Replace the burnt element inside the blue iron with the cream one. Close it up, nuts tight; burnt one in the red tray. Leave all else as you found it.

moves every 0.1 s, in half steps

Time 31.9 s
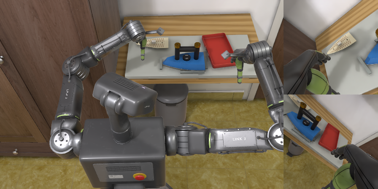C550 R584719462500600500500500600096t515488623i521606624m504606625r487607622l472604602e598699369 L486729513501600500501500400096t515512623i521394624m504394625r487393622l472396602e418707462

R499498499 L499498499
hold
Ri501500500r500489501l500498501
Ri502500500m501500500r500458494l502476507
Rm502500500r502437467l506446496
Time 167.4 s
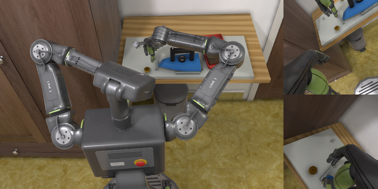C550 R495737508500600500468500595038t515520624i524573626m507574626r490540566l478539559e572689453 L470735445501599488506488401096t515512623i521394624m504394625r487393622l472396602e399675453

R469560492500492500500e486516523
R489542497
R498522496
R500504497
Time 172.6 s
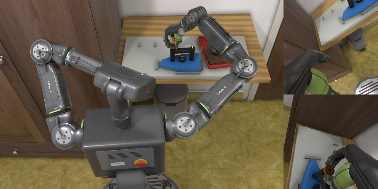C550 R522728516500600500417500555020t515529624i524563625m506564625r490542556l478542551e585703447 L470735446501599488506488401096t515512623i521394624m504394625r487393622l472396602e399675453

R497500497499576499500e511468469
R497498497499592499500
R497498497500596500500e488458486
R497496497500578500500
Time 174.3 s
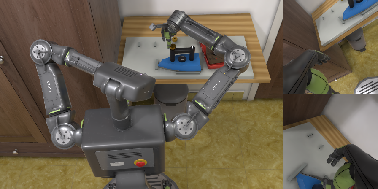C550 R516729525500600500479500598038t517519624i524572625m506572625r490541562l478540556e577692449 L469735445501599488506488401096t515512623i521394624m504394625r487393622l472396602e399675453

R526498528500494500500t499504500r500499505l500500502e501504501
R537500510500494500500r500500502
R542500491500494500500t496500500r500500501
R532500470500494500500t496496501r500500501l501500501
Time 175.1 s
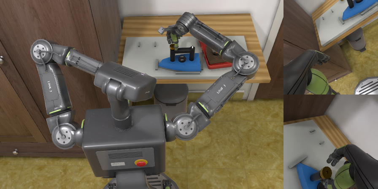C550 R521729518500600500471500596039t511518625i524572625m506572625r490540566l478539559e584695444 L470735445501599488506488401096t515512623i521394624m504394625r487393622l472396602e399675453

R453498503500496500500t504499500
R464500523500496500500t505502500e474486522
R480498536500494500500t503504500
R504498537500494500500t501505500
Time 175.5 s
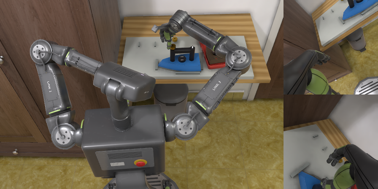C550 R515729523500600500468500595040t517517625i524572625m506572625r490540566l479539559e578693449 L469735445501599488506488401096t515512623i521394624m504394625r487393622l472396602e399675453

R522500532500494500500t499505499
R537500516t497504499
R544500498500496500500t495500500
R538500475t494496501
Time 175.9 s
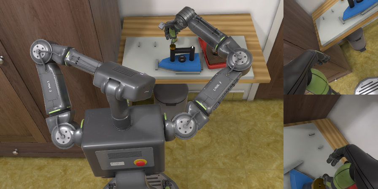C550 R522729527499600499464500593029t516528623i524572625m506572625r490540566l479539559e580695449 L470735446501599488506488401096t515512623i521394624m504394625r487393622l472396602e399675453

R525500460t496493501
R508500469t498492501
R498498487t500493501
Rt501496500
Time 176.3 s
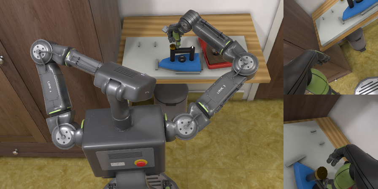C550 R524729522499600500464500593038t512520625i524572625m506572625r490540566l479539559e584697445 L470735445501599488506488401096t515512623i521394624m504394625r487393622l472396602e399675453

Rt502498500
R497498497
R488496483t503500500
R478496471t503501500
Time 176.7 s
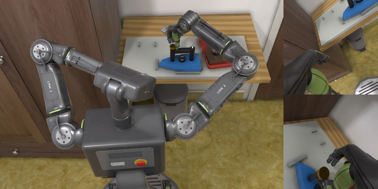C550 R523729520499600499464500593039t513518624i524572625m506572625r490540566l479539559e584697445 L470735446501599488506488401096t515512623i521394624m504394625r487393622l472396602e399675453

R468496478t503502500e496488499
R460498492t503503500e485484510
R462498511t503504500e476486519
R472498526
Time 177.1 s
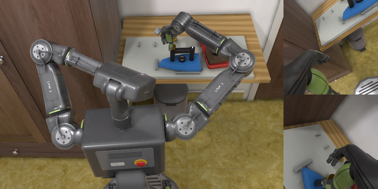C550 R516729520500600499464500593037t517520625i524572625m506572625r490540566l479539559e581694446 L469735445501599488506488401096t515512623i521394624m504394625r487393622l472396602e399675453

R489498534t501504500
R499498533500496500500t499503500
R489500514501484499500
R476498488503470500500t497501500
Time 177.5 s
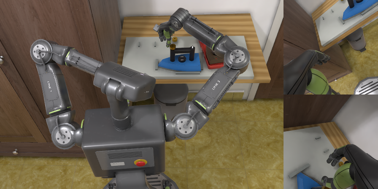C550 R514729525500600499459501591034t517523625i524572625m506572625r490540566l479539559e577694451 L470735446501599488506488401096t515512623i521394624m504394625r487393622l472396602e399675453

R493496452501464501500t498499500
R522496430500464500500
R547496454500464500500e543526464
R552498492500462500500e524522484
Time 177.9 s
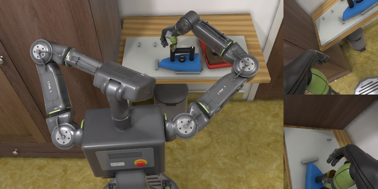C550 R518729515500600500436500577035t515522625i524572625m506572625r490540566l479539559e585699445 L470735445501599488506488401096t515512623i521394624m504394625r487393622l472396602e399675453

R533500506500456500500
R507500504500452500500
R497498500500468500500
hold
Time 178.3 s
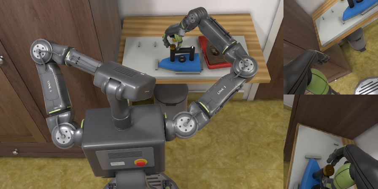C550 R522729516499600500415499553035t515522625i524572625m506572625r490540566l479539559e585703447 L470735446501599488506488401096t515512623i521394624m504394625r487393622l472396602e399675453

hold
Rt500505500i500495500m500495500
hold
Rt500505500i500495500m500495500
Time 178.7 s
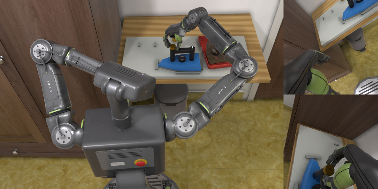C550 R522729516499600500416499554027t515526625i524568625m506568625r490540566l479539559e585703447 L470735446501599488506488401096t515512623i521394624m504394625r487393622l472396602e399675453

Rt500505500i500495500m500495500
Rt499500500i500495500m500495500
Rt500501500i500499500m500499500
Rt501515496i499494498m500494497r500500498l500500499
Rt503529490i498488496m499488495r500500497l501500497
Rt504537483i498483493m499484492r500500497
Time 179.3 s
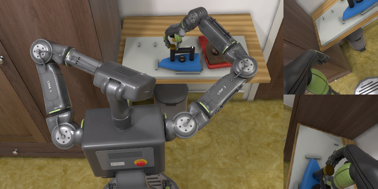C550 R522729516499600500416500554021t516528624i524564625m506565625r490540565l479539558e585703447 L470735446501599488506488401096t515512623i521394624m504394625r487393622l472396602e399675453

R499498499t504535484r500500497l501501497
Rt503535485i497482494m500482492r500500497
Rr500500497l500500498
Rr500500497l500500498
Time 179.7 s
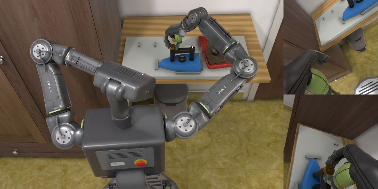C550 R522729516499600500416499554020t516529624i524564625m507565625r490540561l479540555e585703447 L470735445501599488506488401096t515512623i521394624m504394625r487393622l472396602e399675453

R499498499500506500500
R499498499499540499500m498483492r500501497l500501498
R499498499499578499500e509474473
R499498499500594500500
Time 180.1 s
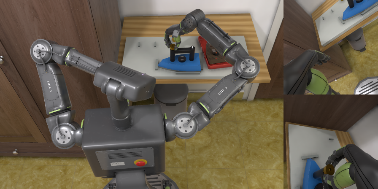C550 R522729516500600499435500576020t515529624i524564625m506565625r490541558l479540552e586700444 L470735446501599488506488401096t515512623i521394624m504394625r487393622l472396602e399675453

R499498499500596500500r499501499l500501499
R499498499499598499500e473452502
R499498499499600499500
R499498499500602500500i497482493r500501499e443442523
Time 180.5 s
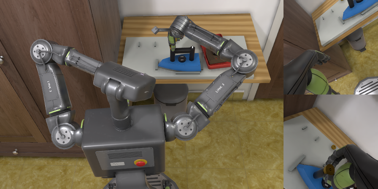C550 R522729516500600499494501600019t516530624i524564625m505565625r490541557l478541551e581691444 L470735446501599488506488401096t515512623i521394624m504394625r487393622l472396602e399675453

R499498499500602500500
R500498497497602500500
R500498497497602500500e416460539
R500498497499602499500
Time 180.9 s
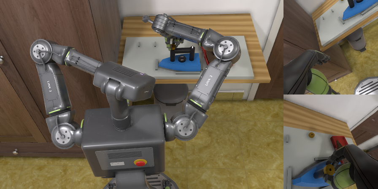C550 R522729516499600499572501569019t516529624i523564625m505564625r490542556l478541551e565681452 L469735446501599488506488401096t515512623i521394624m504394625r487393622l472396602e400675453

R501498496499602499500
R501498496500600500500e420494537
R500500494499600499500e416490527
R500500494499602499500e413492522
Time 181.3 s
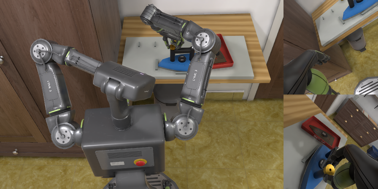C550 R522729516500600500600500500019t516529624i523564625m505564625r490542556l478541551e547678459 L469735446501599488506488401096t515512623i521394624m504394625r487393622l472396602e400674453

R500500494497600500500e408492515
R500498494499566501500e434492506
R500498494501524501500
hold
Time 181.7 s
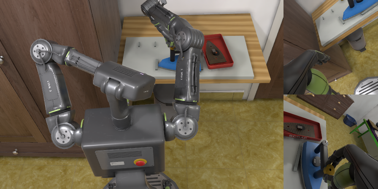C550 R522729516500600500588500452019t516529624i523563625m505564625r490542556l478541551e533676461 L469735446501599488506488401096t515512623i521394624m504394625r487393622l472396602e400674453

R500498494499500501500t501535484m500484493r500501499
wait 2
Rt501531488i498485495m500486495
Rt500513496i499494498m500494498
Rt500499500i500501500m500501500
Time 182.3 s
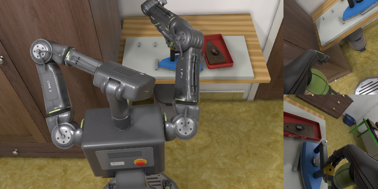C550 R522729516500600500587500451020t516528624i523564625m505564625r490543556l478541551e533676462 L469735446501599488506488401096t515512623i521394624m504394625r487393622l472396602e400674453

Rt500498500i500503500m500503500
Rt500497500i500505500m500505500
Rt499493499i500508500m500507500r500498504l500499502
Rt498494499i500506500m501505500r500499503l501498505
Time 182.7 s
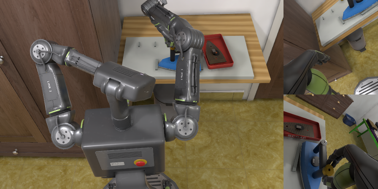C550 R522729516500600499588500452031t516523624i523569625m505569625r490542557l478541552e533676461 L469735445501599488506488401096t515512623i521394624m504394625r487393622l472396602e400675453

Rt499497500i500503500r500498506l500499504
R499500499500496500500t499500500r500500504
R499498499500466500500t500501500r500500502l500500502e525494491
R499496499501428501500t500501500r500500502
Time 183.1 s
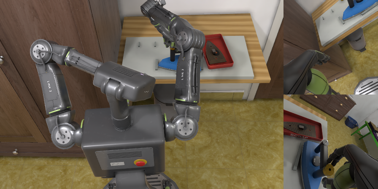C550 R522729516500600499592500462037t515520624i523572625m506572625r490541562l478540556e535676461 L469735446501599488506488401096t515512623i521394624m504394625r487393622l472396602e400675453

R500496497501408501500r500500502l500500502
R500496497501402501500r500500502
R499496499500404500500r500500502l501500502
R499498499500404500500
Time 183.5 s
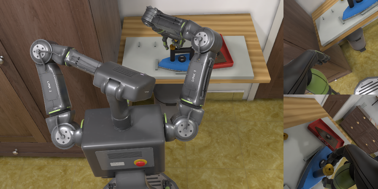C550 R522729516499600500597501523036t515521624i523572625m506572625r490541564l478540558e550672453 L469735445501599488506488401096t515512623i521394624m504394625r487393622l472396602e399675453

R499498499501404501500e594524468
R500496497501404501500r500499501l500499501
R500498497500404500500
R500498497500404500500e581546467
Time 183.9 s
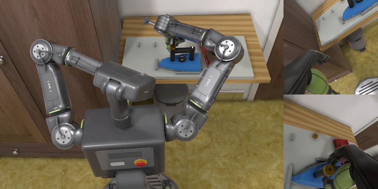C550 R522729516500600499556501583036t515521624i523572625m506572625r490540566l479539560e570679446 L470735446501599488506488401096t515512623i521394624m504394625r487393622l472396602e399675453

R500498497501404501500
R499498499501402501500
R499498499501404499500e548552485
R500498500501406499500
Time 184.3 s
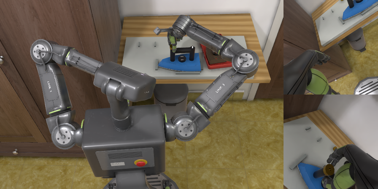C550 R522729516500600499477501597036t515521624i523572625m506572625r490540566l478539560e583691441 L470735445501599488506488401096t515512623i521394624m504394625r487393622l472396602e399675453

R500498500501404501500
R500500500501404501500
R500500500501436501500
R497498500500474500500
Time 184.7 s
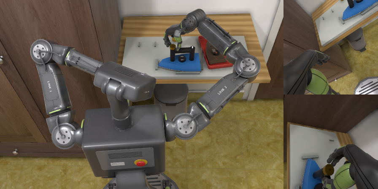C550 R522729516499600500424499565036t515521624i523572625m506572625r490540566l478539560e586700444 L470735446501599488506488401096t515512623i521394624m504394625r487393622l472396602e399675453

hold
Rt500503500i500497500m500497500
Rt500504500i500495500m500495500
R500498497t500504500
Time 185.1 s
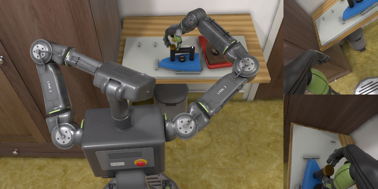C550 R522729516499600500423500563031t515523624i523570625m506569625r490540566l478539560e585700445 L470735445501599488506488401096t515512623i521394624m504394625r487393622l472396602e399675453

Rt500504500i500495500m500495500
Rt500504500i500495500m500495500
Ri501500500m500501500
Rt500501501i500501500m500501500
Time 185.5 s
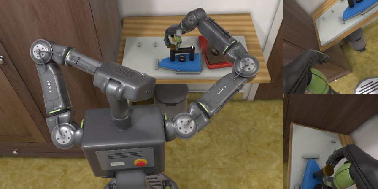C550 R522729516499600500423500563024t515527624i524566626m506566626r490540566l478539560e585700445 L470735446501599488506488401096t515512623i521394624m504394625r487393622l472396602e399675453

Rt500510498i499494499m500493498r500500499l500500499
Rt502523492i498486496m499486495r500500497l501500497
Rt504534485i498480493m499481492
Ri498482493r500500497l501501497
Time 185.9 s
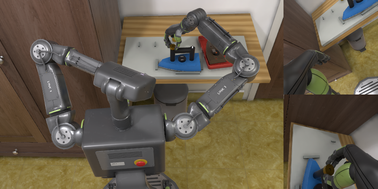C550 R522729516499600500423500563020t516530624i524564625m506565625r490540564l479539558e585700445 L470735446501599488506488401096t515512623i521394624m504394625r487393622l472396602e399675453

Rt503534485i497482494m500481492r500500497l501501497
Rt503533485r500500497
Rr500500497l500500498
hold
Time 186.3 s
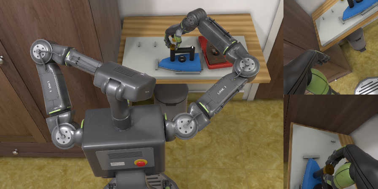C550 R522729516499600500423500563020t516530624i524564625m506565626r490540560l479540554e585700444 L470735446501599488506488401096t515512623i521394624m504394625r487393622l472396602e399675453

R497498497500502500500r500501497l500500498
R497498497500532500500e502482486
R497498497499570499500
R497498497499590499500r499501499l500501499
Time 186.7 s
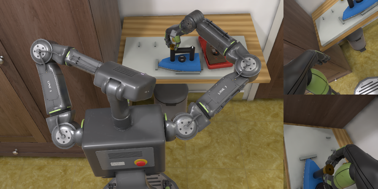C550 R522729516499600499435500576020t516530624i524564625m507565626r491541558l479540553e586696442 L470735446501599488506488401096t515512623i521394624m504394625r487393622l472396602e399674453

R497498497500596500500e479452491
R497498497500596500500
R497498497499596499500r500501499l500501499e448440511
R497498497499596499500
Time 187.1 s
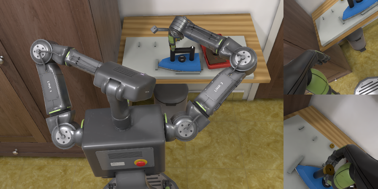C550 R522729516499600500510500600020t514530624i524564625m507565626r490541557l478541552e579685442 L470735446501599488506488401096t515512623i521394624m504394625r487393622l472396602e399675453

R497498497499598499500
R499498499497598500500e415452535
R497498500497594500500t509533485m499480490r500501499
R497498497499564499500
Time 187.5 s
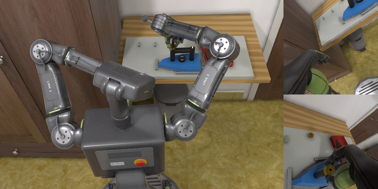C550 R522729517500600500573501568019t509530623i525562625m507566626r490542556l478542551e561675449 L469735446501599488506488401096t515512623i521394624m504394625r487393622l472396602e400675453

R498498496500526500500t513534485m498479490
Rt515533485
hold
R500498494500502500500t517534485
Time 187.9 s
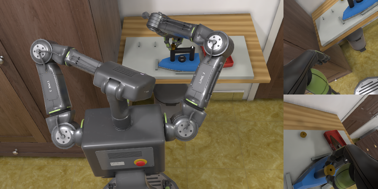C550 R522729517500600500580500560018t508531623i525562625m506566625r490543555l478542551e558674450 L470735446501599488506488401096t515512623i521394624m504394625r487393622l472396602e400675453

R498498496499528501500
R500498497497556500500e448492522
R498498496497548500500t517534484i496483493
R498498496500522500500
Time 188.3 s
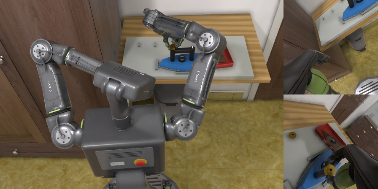C550 R522729517500600500593500536018t509531623i525562625m506566625r490543555l478542551e551673453 L469735446501599488506488401096t515512623i521394624m504394625r487393622l472396602e400674453

hold
Rt519534484i495483493
R498498496499504501500
R498498496499540501500
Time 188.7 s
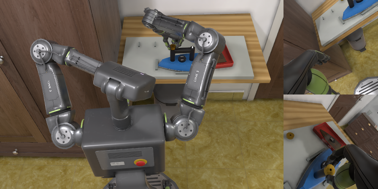C550 R522729517500600500594500534018t509531623i526562625m506566625r490543555l478542551e551673453 L470735446501599488506488401096t515512623i521394624m504394625r487393622l472396602e400674453

R500498494499582501500t520534484
R498498496497570500500
R497498497500530500500t521534483i495481492
R497498497
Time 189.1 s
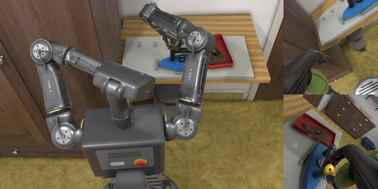C550 R522729516501600500600499494017t508531623i525562625m506564625r490543555l478542551e543675459 L470735446501599488506488401096t515512623i521394624m504394625r487393622l472396602e400674453

hold
Rt519530488i496483494m499484493
Rt509513497i498493498m500493498
Rt500499500i500501500m500501500
Rt500497500i500503500m500503500
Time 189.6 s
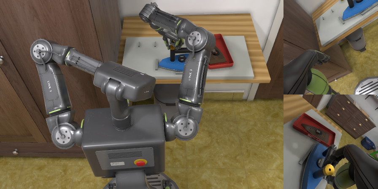C550 R522729516501600500600499493019t507530623i526563625m506565626r490543555l478542551e543675459 L470735446501599488506488401096t515512623i521394624m504394625r487393622l472396602e400674453

R497498497499502501500t501495500i500505500m500504500
Rt505491501i500508500m500508500r500499504l500499503
Rt506493501i499508500m500506500
R499498499t505497501i498504500m500502500r500498506l501498506
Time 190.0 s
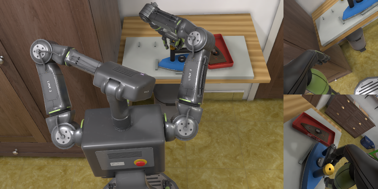C550 R522729516500600500600500493033t510523624i526570625m506572626r490542558l478541553e543676459 L469735446501599488506488401096t515512623i521394624m504394625r487393622l472396602e400675453

R499498499500498500500t503500500i498500500r500499504
R499496499501464501500r500500504l500500503e521488481
R499494499501418501500t501500500i500499500m500499500r500500503l500500502
R501492496500394500500l500500502
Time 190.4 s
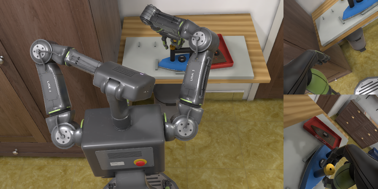C550 R521729517500600500599501512035t514522624i523572625m506572625r490541563l478540558e548674455 L469735446501599488506488401096t515512623i521394624m504394625r487393622l472396602e399675453

R501490496500394500500t501499500i500501500m500501500r500500502e588504454
R500476500501426501500t501499500e559502465
R497460503501470501500r500500501
R499464518501482499500
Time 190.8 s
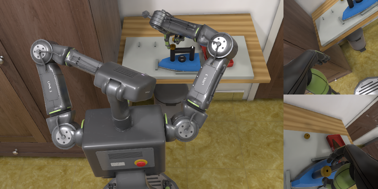C550 R522726516499600500572501569037t515521624i524573625m506573626r490541566l478539559e561674448 L470735445501599488506488401096t515512623i521394624m504394625r487393622l472396602e399675453

R502482535501474499500
R507504548500466500500
R508518552500464500500
R507524554500464500500
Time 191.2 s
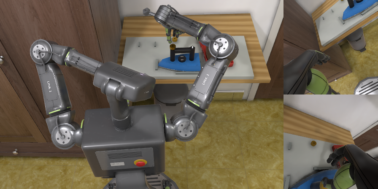C550 R523724526500600499553501585037t515521624i524573625m506573626r490541566l478539559e563678450 L470735446501599488506488401096t515512623i521394624m504394625r487393622l472396602e399675453

R504524551501462501500
R504524551503462500500e513528515
R507524551503462500500e509528517
R507524551501462501500e506532520
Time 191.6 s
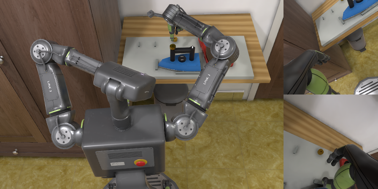C550 R524729537500600500530500595037t515521624i524573625m506573626r490541566l478539559e566685454 L470735446501599488506488401096t515512623i521394624m504394625r487393622l472396602e399675453

R507524551500462500500
R505524552501462499500
R504524551503462500500
R504524551501462501500
